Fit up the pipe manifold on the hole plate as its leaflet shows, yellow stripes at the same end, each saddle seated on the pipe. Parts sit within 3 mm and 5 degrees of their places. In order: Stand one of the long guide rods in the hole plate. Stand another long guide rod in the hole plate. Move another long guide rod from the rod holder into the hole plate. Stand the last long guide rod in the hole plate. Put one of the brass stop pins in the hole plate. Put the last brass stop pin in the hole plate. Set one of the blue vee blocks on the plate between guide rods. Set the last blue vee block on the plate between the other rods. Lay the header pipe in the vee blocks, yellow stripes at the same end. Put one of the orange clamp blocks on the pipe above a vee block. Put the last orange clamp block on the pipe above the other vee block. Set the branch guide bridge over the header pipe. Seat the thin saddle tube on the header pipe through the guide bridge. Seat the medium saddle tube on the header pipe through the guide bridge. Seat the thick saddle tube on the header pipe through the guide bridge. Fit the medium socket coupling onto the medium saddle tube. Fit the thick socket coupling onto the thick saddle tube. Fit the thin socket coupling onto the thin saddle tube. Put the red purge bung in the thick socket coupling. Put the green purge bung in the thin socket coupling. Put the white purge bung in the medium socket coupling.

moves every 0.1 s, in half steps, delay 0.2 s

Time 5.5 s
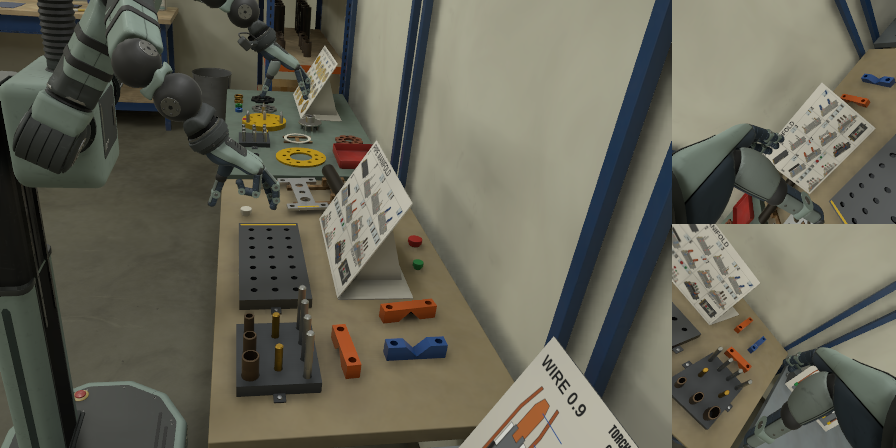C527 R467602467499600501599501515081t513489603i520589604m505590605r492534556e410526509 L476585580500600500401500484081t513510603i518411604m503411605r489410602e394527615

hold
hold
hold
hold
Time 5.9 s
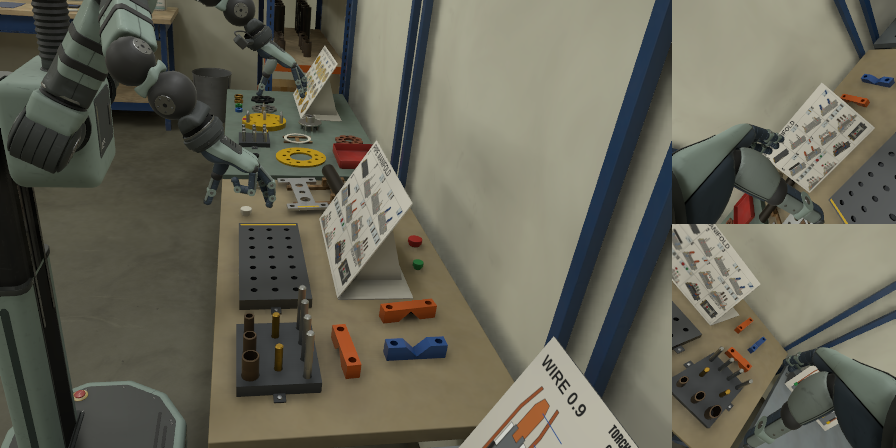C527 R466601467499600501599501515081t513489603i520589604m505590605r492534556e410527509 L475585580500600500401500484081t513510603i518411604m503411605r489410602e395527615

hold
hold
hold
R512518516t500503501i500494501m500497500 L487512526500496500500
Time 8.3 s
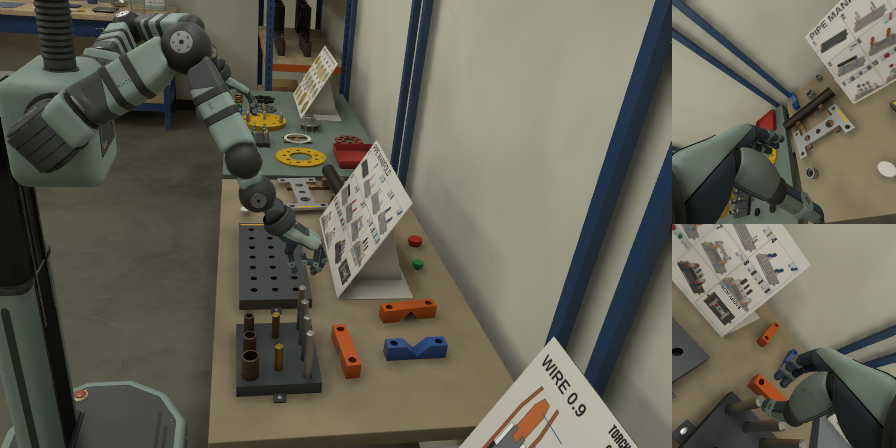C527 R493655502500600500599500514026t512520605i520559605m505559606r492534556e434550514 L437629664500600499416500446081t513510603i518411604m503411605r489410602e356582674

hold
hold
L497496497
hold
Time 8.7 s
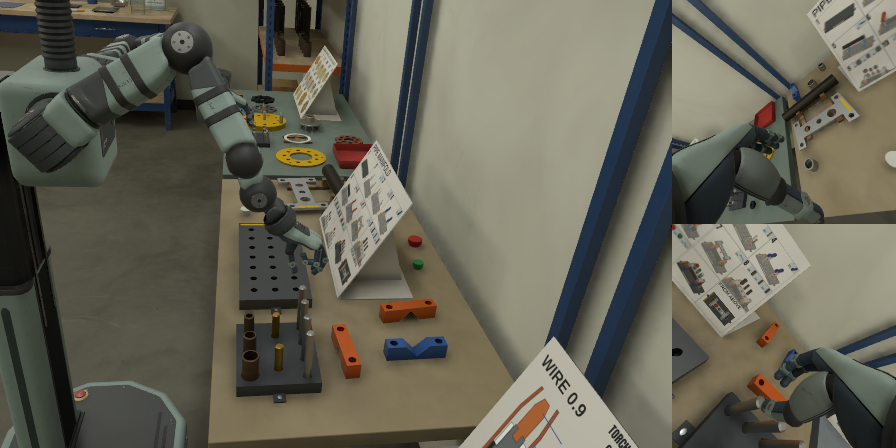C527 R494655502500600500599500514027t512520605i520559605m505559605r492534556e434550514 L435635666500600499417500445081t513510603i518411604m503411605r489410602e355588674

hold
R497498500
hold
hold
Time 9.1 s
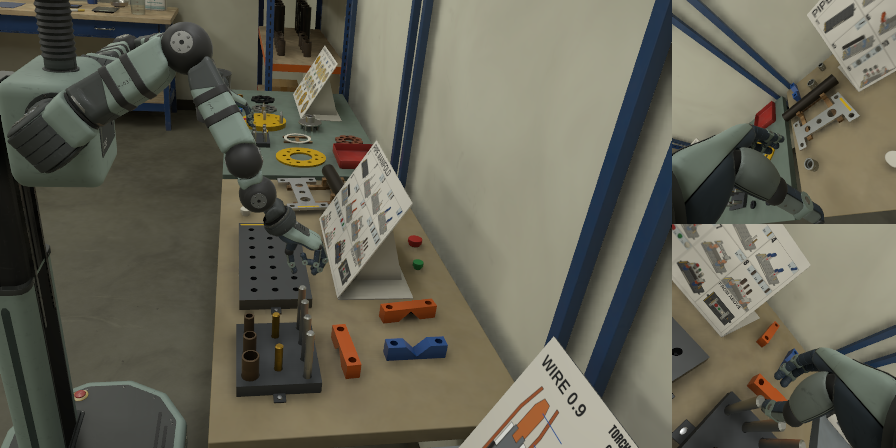C527 R494655502500600500599500514027t512520605i520559605m505559605r492534556e434550514 L435635667500600499417500445081t513510603i518411604m503411605r489410602e355588674

hold
R497518489
R495538485501500501500
R496552483
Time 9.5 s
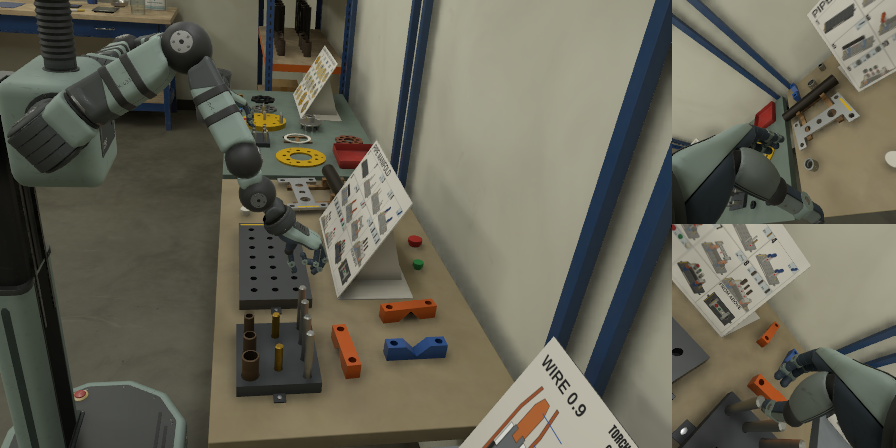C527 R493656502500600500599500514027t512520605i520559605m505559605r492534556e435551514 L435635667500600499417500445081t513510603i518411604m503411605r489410602e355588674

R500554489
R497554494
R497548497t500502500i500499500m500498500
R499530499500500500500t500506500i500496500m500495500
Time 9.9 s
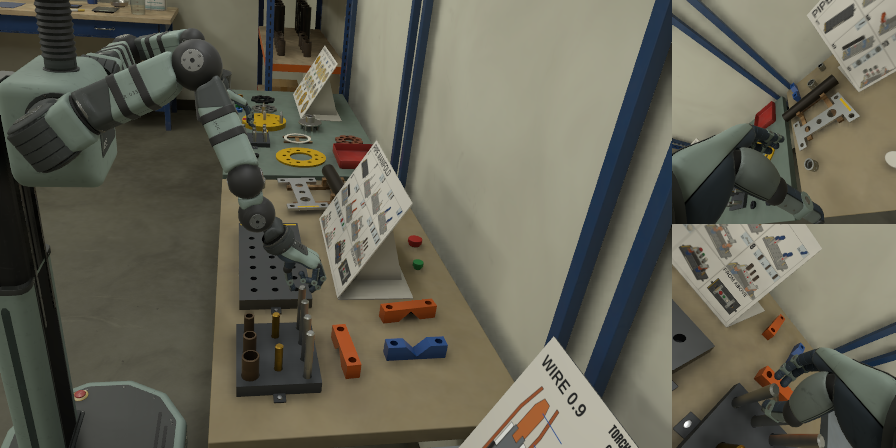C527 R493667500499600501599501514027t512520605i520559605m505559605r492534556e440559511 L435635666500600499417500445081t513510603i518411604m503411605r489410602e355588674

R499514499m500495500
R497504497t500505500i500496500m500494500
Rt500505500i500496500m500494500
Rt500504500i500496500m500494500
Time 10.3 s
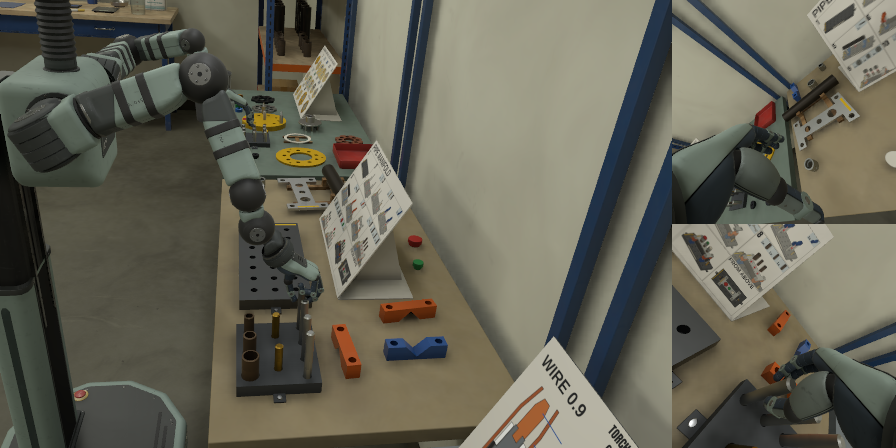C527 R493671500499600500599501514015t513526605i520555605m505553606r492534556e442562511 L435635667500600499417500445081t513510603i518411604m503411605r489410602e355588674

Rt500505500i500496500m500494500
Rt500500499i500495500m500499500
Rt500505498i500499499m500498498
Rt501510497i499498499m500496498r500500498
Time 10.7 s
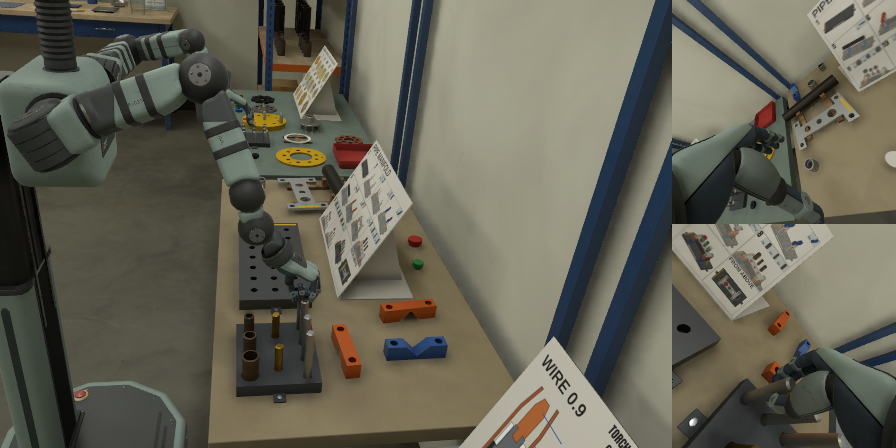C527 R493671500499600500599501514011t513527605i520551606m505549606r492534556e442562511 L435635667500600499417500445081t513510603i518411604m503411605r489410602e355588674

Rt501512497i499497499m500496498
Rt501508498r500500497
Ri499495498
Rr500500498
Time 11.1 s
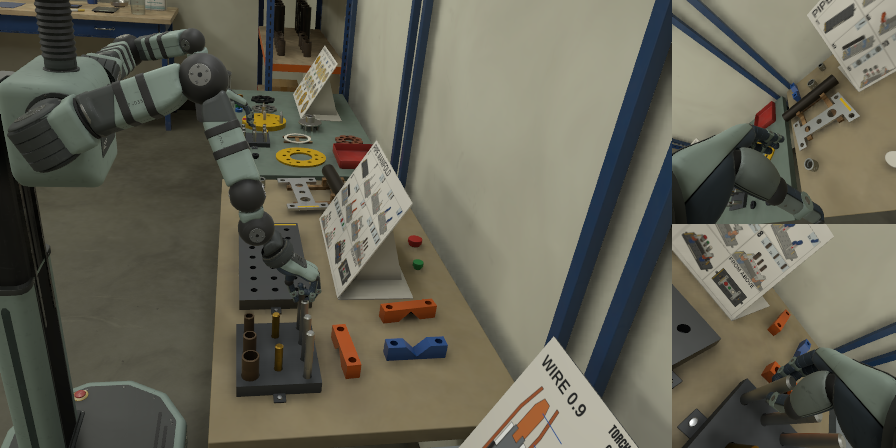C527 R493671500499600500599501514009t513529604i520553606m506548605r492534553e442562511 L435635667500600499417500445081t513510603i518411604m503411605r489410602e355588674

Rr500500498
R498498496t500508498r500500498
Rr500500498
Rt500509497r500500498
Rr500501498
R499494499r500501498
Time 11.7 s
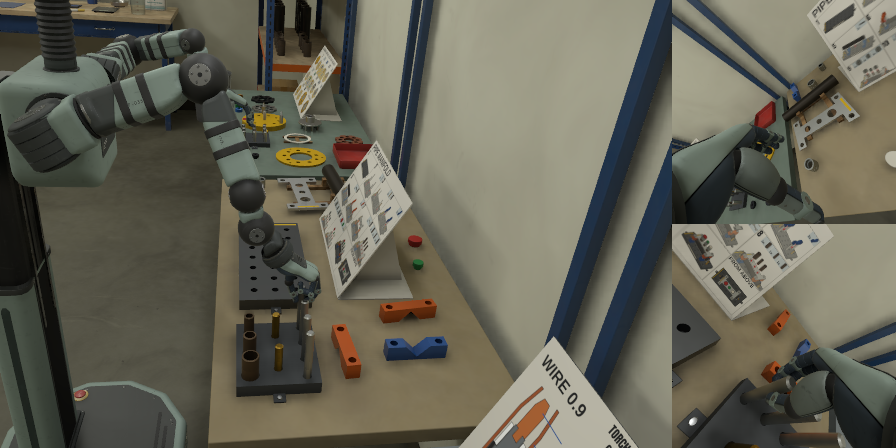C527 R493671499499600500599501514009t513529604i520552605m506548605r492534550e442562511 L435635667500600499417500445081t513510603i518411604m503411605r489410602e355588674

R499486499m499496498
R499466499i499494498r500501499
R497444497t501509497
R495434517500496500500t501510497r500501499
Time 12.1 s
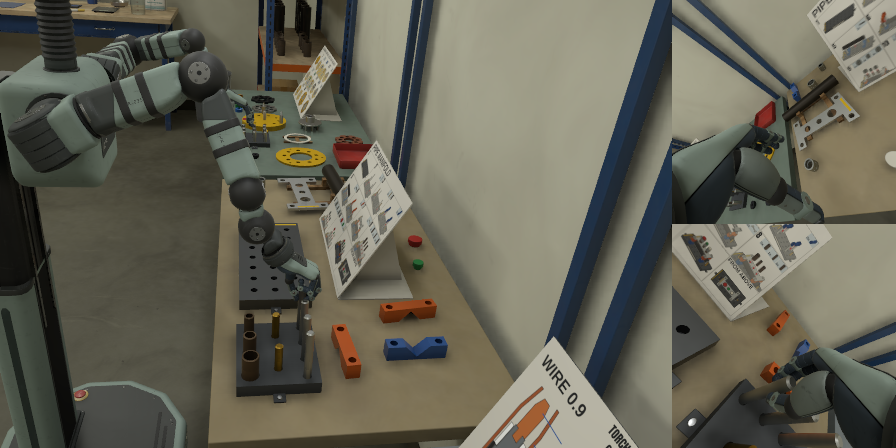C527 R493667499499600500599501514008t512529604i520552605m505548605r492536547e441560511 L435635667500600499417500445081t513510603i518411604m503411605r489410602e355588674

R489444553500490500500e467456527
R487464585500486500500e471462520
R484482603500484500500e478474515
R485492611500484500500e485484511
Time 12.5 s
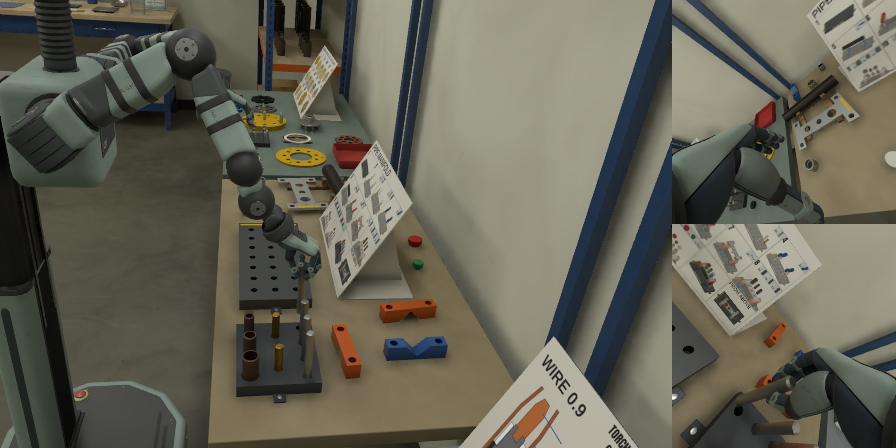C527 R491658512499600500598501521008t513530604i520552605m505548605r492536547e435551515 L435635667500600499417500445081t513510603i518411604m503411605r489410602e355588674

R482498611501484501500e490492507
R483498610501482501500e496500507
R485498611501482499500e499506516
R483498613501482499500e504512517
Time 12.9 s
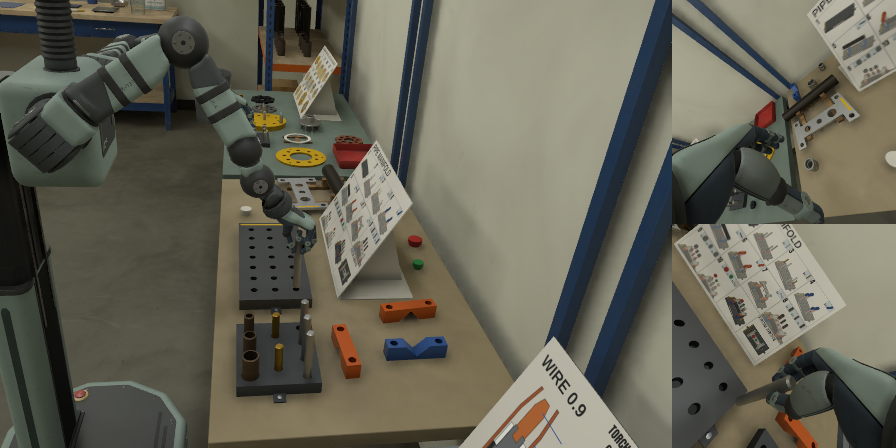C527 R488658533498600500595501532008t513530604i520552605m505548605r492536547e432548517 L435635667500600499417500445081t513510603i518411604m503411605r489410602e355588674

R481500613501482499500e506518517
R482500611500482500500e512524511
R483500610501484501500e513530515
R483498610503484500500e515534516
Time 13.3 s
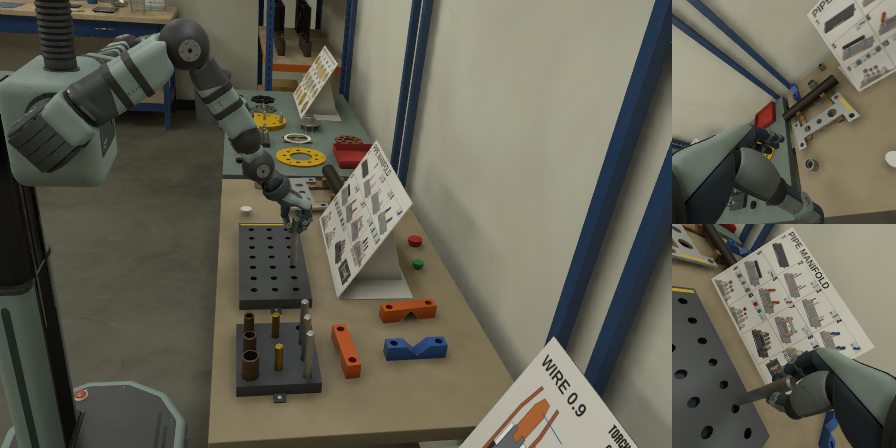C527 R485658556499600500590501544008t513530604i520553605m505548605r492536547e433551520 L435635667500600499417500445081t513510603i518411604m503411605r489410602e355588674

R483500610501482499500e515542522
R483502610501482499500e514548529
R482504611500482500500e514558532
R484512597500484500500e514564529
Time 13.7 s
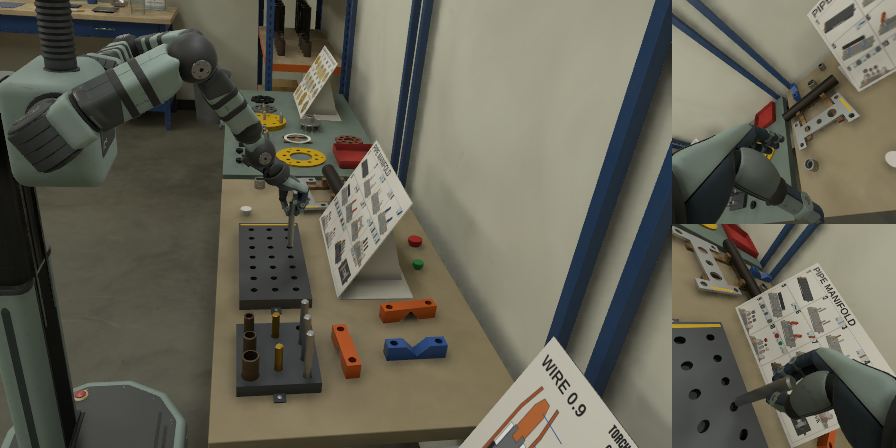C527 R482658580499600501583500555008t513530604i520553605m505548605r492536547e436559524 L435635667500600499417500445081t513510603i518411604m503411605r489410602e355588674

R487522573500488500500e515568525
R492522544e509552517
R495510517503498500500
hold
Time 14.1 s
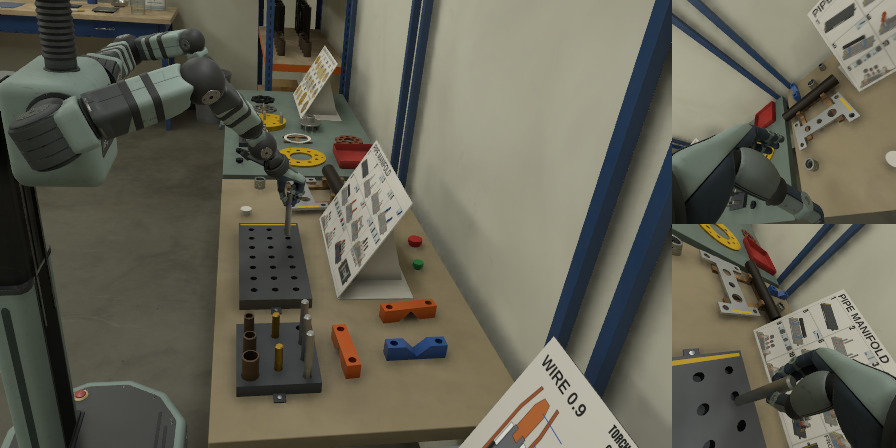C527 R480663597498600500578501562008t513530604i520553605m505548605r492536547e438571529 L435635667500600499417500445081t513510603i518411604m503411605r489410602e355588674

hold
hold
hold
R499498499
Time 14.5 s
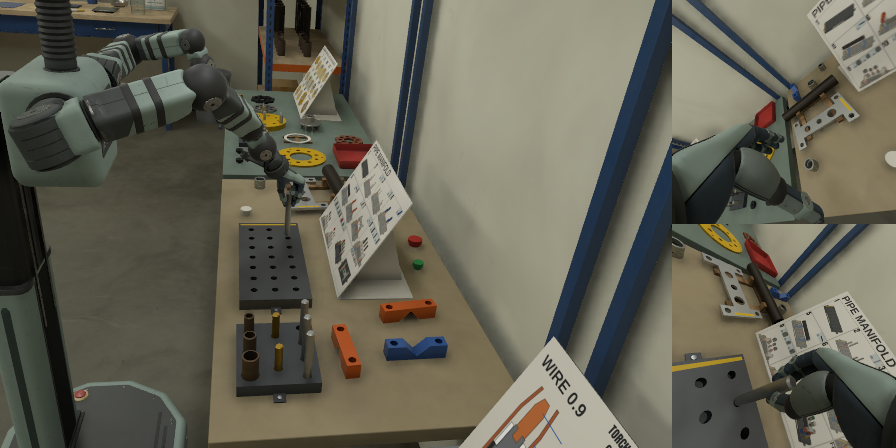C527 R479663597498600501578500562008t513530604i520553605m505548605r492536547e438571529 L435635666500600499417500445081t513510603i518411604m503411605r489410602e355588674

R500500497
R500504494500500497500e506514497
R500508494e508518494
R498508496t500510497i499493498m501497499e507518495
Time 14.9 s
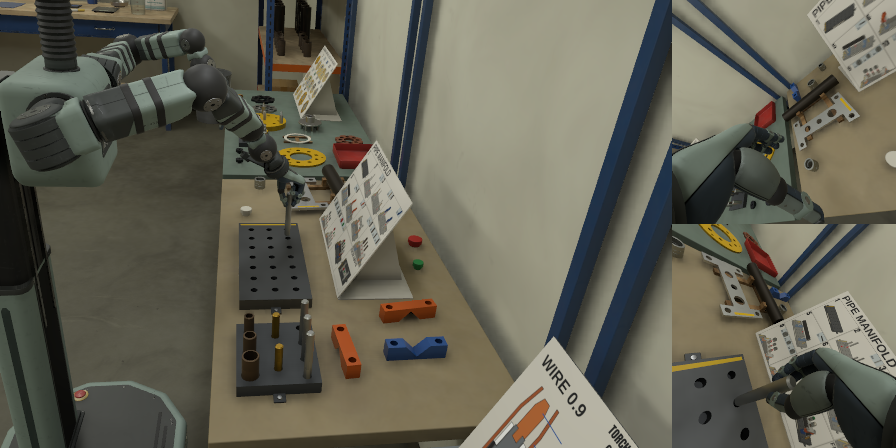C527 R480663597499600501578500562008t513530604i520553605m505548605r492536547e439572529 L435635667500600499417500445081t513510603i518411604m503411605r489410602e355588674

R499506499
R497506497
R499504499
R497506497
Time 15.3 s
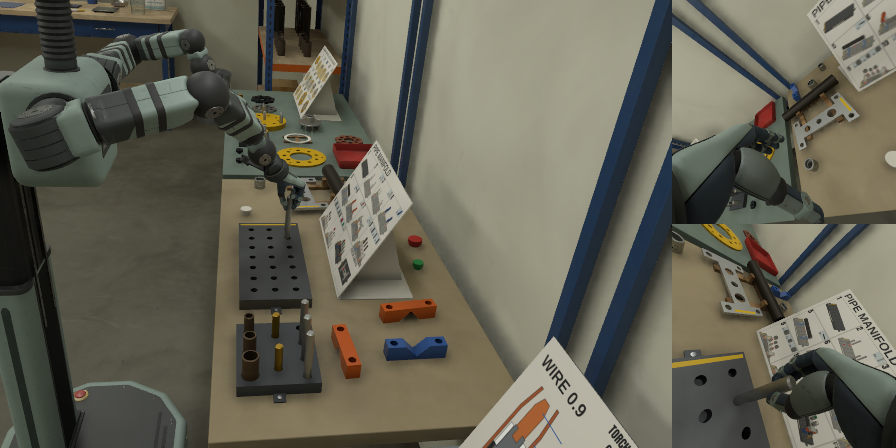C527 R480665597500600501578500562008t512530604i520552605m506548605r492536547e440575528 L435635667500600499417500445081t513510603i518411604m503411605r489410602e355588674

R497496497
hold
hold
hold
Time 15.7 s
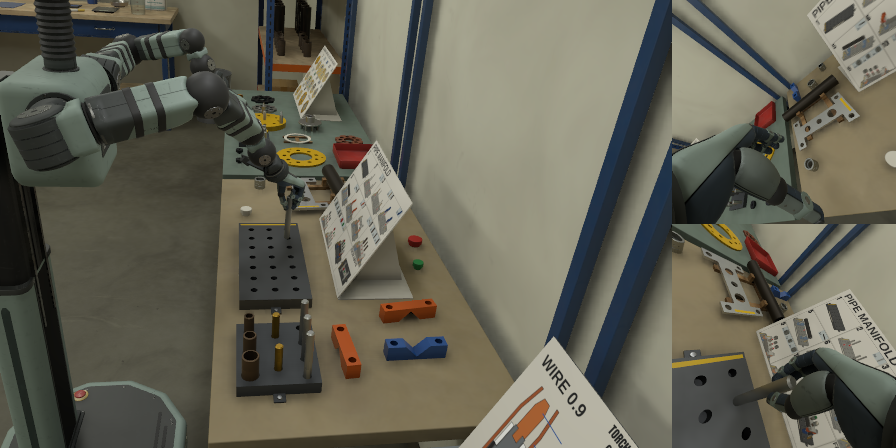C527 R480665597500600501578500562008t512530604i520552605m506548605r492536547e440575528 L435635667500600499417500445081t513510603i518411604m503411605r489410602e355588674

hold
hold
R497486497501500496500
R497476497503500494500
R498478496503500494500
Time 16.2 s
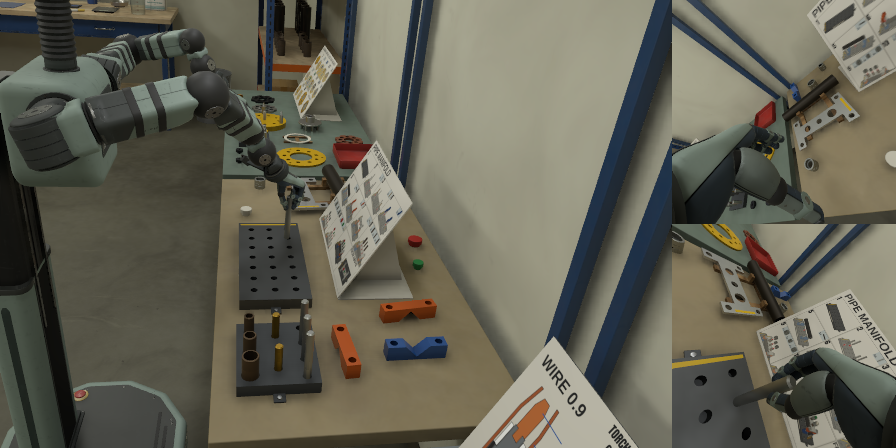C527 R480665597500600501578499562008t512530604i520552605m506548605r492536547e440574528 L435635667500600499417500445081t513510603i518411604m503411605r489410602e355588674

hold
hold
R499496499
hold
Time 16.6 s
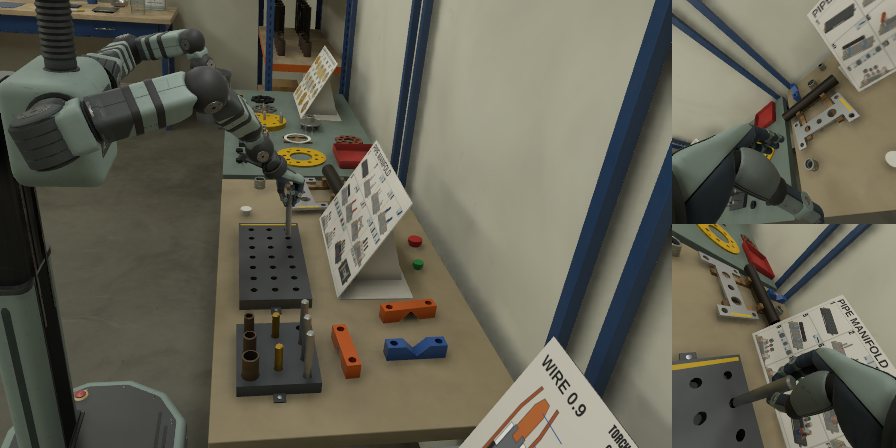C527 R480662597503600502578496562008t512530604i520552605m506548605r492536547e440572527 L435635667500600499417500445081t513510603i518411604m503411605r489410602e355588674

Rt502510497i499493498m499497499
R497498497
R497502497
R497506497
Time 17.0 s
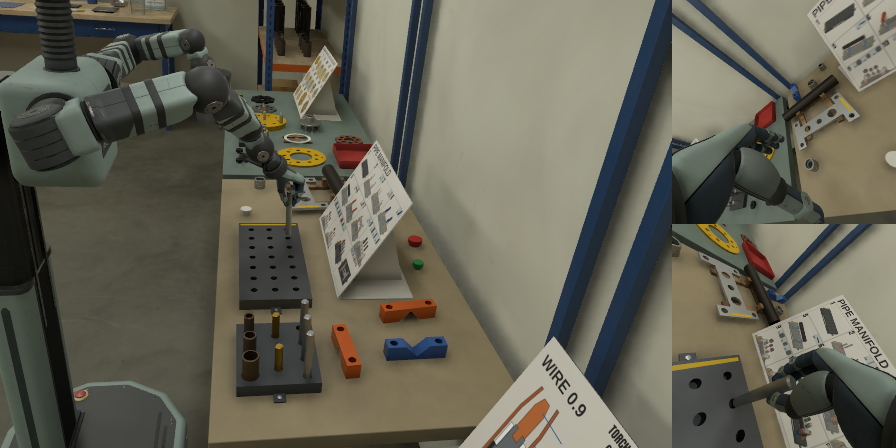C527 R480662597503600502578496562008t512530604i520552605m505548605r492536547e440572527 L435635667500600499417500445081t513510603i518411604m503411605r489410602e355588674

R499508499
R499508499
R499508499499500501500
R498506496
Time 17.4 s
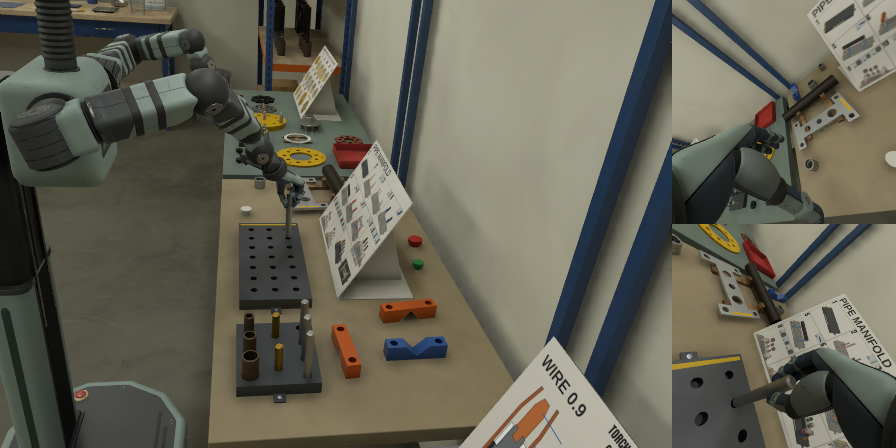C527 R480665597503600502578497562008t512530604i520552605m505548605r492536547e440573528 L435635667500600499417500445081t513510603i518411604m503411605r489410602e355588674

R498504496500500500500
R497504497
R497506497
R499508499
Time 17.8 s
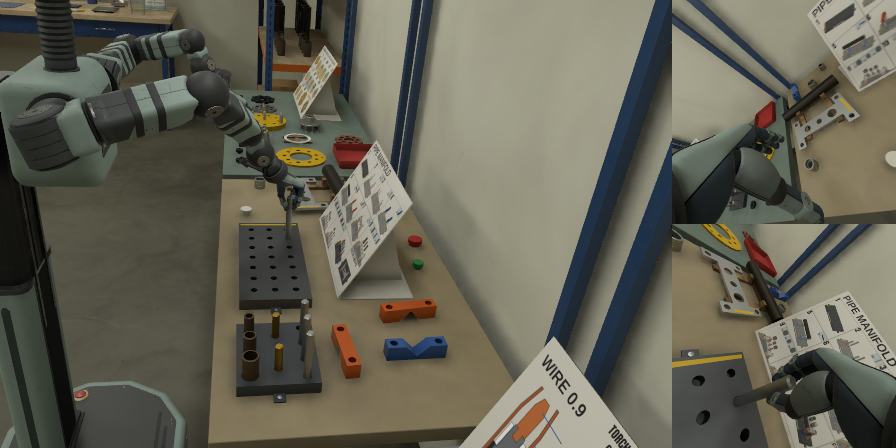C527 R480666597502600502578497562008t512530604i520552605m505548605r492536547e440575528 L435635667500600499417500445081t513510603i518411604m503411605r489410602e355588674

R499508499
R497508497
R497508497
R497510497
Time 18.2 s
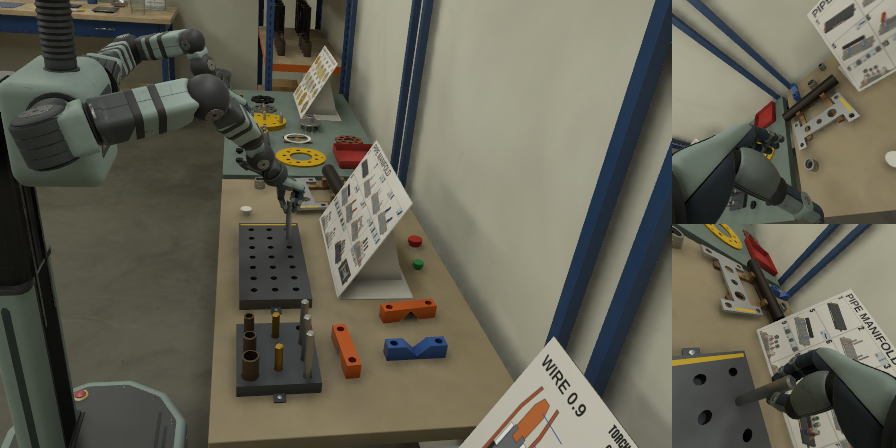C527 R480668597502600502578497562008t512530604i520552605m505548605r492536547e440576529 L435635667500600499417500445081t513510603i518411604m503411605r489410602e355588674

R497510497e503516500
R497510497e504518498
Re503514500
hold
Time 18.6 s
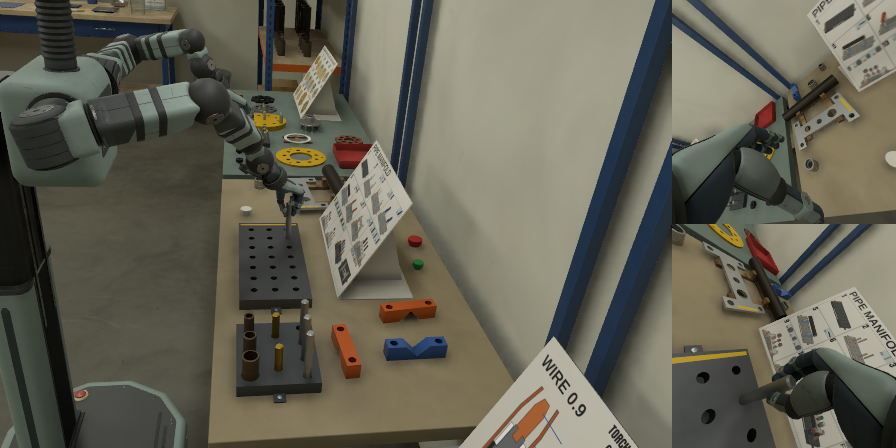C527 R480671597502600502578497562008t512530604i520552605m505548605r492536547e441579528 L435635667500600499417500445081t513510603i518411604m503411605r489410602e355588674

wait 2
R498498496t502508497i499494498m500498499
Rt501503499i499498499m500499500
Rt500499500i500501500m500501500
hold
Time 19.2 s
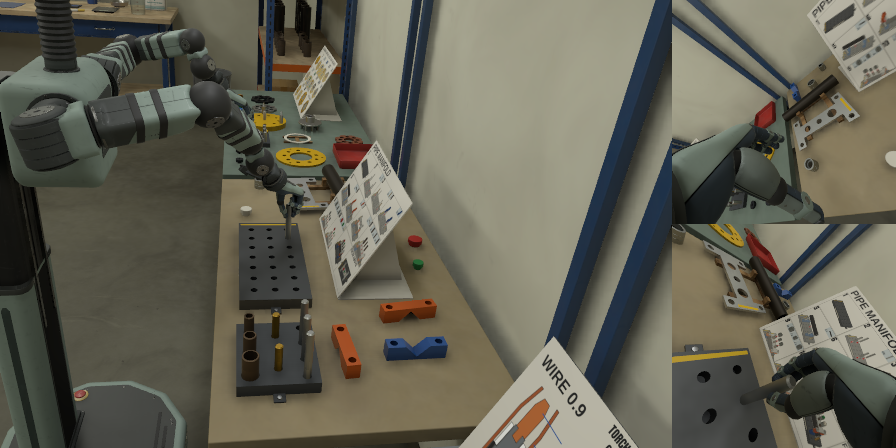C527 R480671597502600502578497562009t512529604i520553605m505548605r492536547e441579528 L435635667500600499417500445081t513510603i518411604m503411605r489410602e355588674

Rt500499500i500501500m500501500
Ri500501500m500501500
Rt500497500i500503500m500503500
Rt500494500i500505500m500508500r500499502
Rr500498505
Ri500502500r500498506
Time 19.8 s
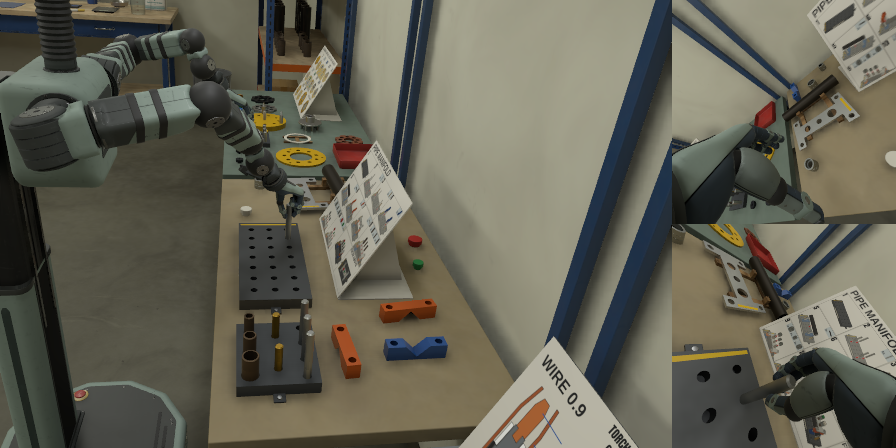C527 R480671597502600502578497562017t512525604i520557605m505553605r492536547e441579528 L435635667500600499417500445081t513510603i518411604m503411605r489410602e355588674

R499496499i500499500r500499505
R499484499t501499500i500498500r500500504
R499466499
R497446497
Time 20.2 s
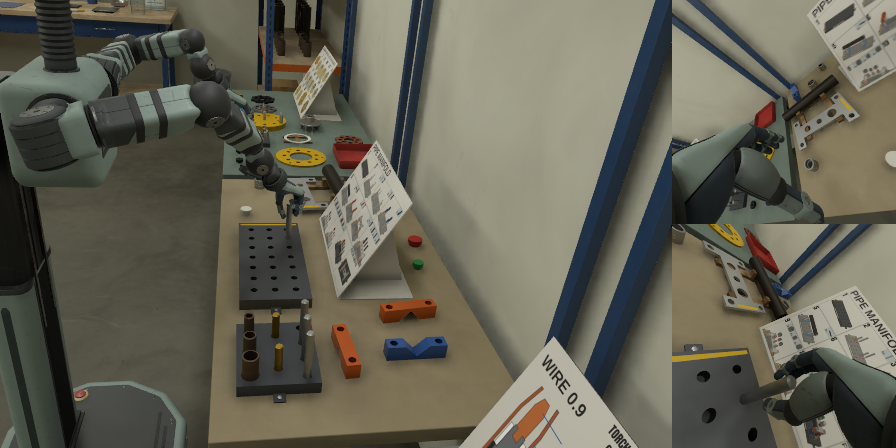C527 R480670597502600502578497562023t512522604i520558605m505557605r492534554e441579528 L435635667500600499417500445081t513510603i518411604m503411605r489410602e355588674

R497436492t500498500i500501500m500501500
R501442463500502500500i500502500m500502500
R508456429500506500500
R511476402499508501500
